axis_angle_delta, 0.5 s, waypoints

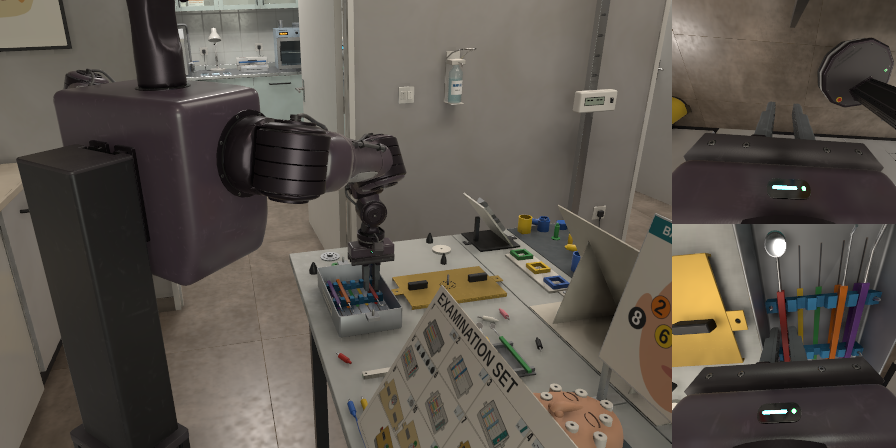R 584 -44 28, 0 1 -100, -73 68 0, 13. L 458 346 163, 0 1 -100, -70 -71 -1, 24. Base. Camera -484 -684 709, 76 53 -38, 56 -83 -3

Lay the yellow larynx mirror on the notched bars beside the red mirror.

right position: -0.2 -0.3 6.3; rotation: -0.81 -0.52 0.27 0.1; gripper: 1.6
left position: 0.0 0.0 0.0; rotation: -0.42 0.72 -0.56 0.8
base: -0.1 0.0 0.1
